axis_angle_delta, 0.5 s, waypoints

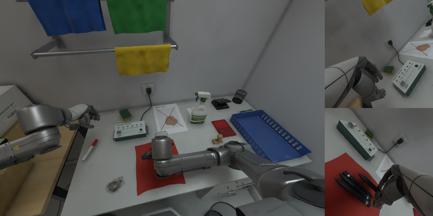R 469 -92 793, 0 -25 -97, 100 1 0, 0, tips 18 40 123, 19 63 123, 7 48 70, -11 46 62. L 573 238 962, 17 -6 -98, -93 33 -18, 26, tips 15 -29 134, 25 -72 135, 7 -72 135, -11 -72 131. Base. Head -11 43. Camera 136 -15 1411, 72 -15 -68, -20 -98 0

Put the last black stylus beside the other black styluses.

right position: -0.2 3.6 -3.1; rotation: 0.32 -0.09 -0.94 1.3; thumb: 0.0 0.4 -0.1; index: 0.1 -0.5 -0.2; middle: 0.0 0.0 0.0; ring: 0.0 0.0 0.0
left position: 0.0 0.0 0.0; rotation: -0.66 -0.32 0.68 0.3; gripper: 2.7; thumb: 0.0 0.1 0.0; index: 0.0 0.0 0.0; ring: 0.0 0.0 0.0
base: 0.1 0.0 0.0
head: -0.6 -0.2
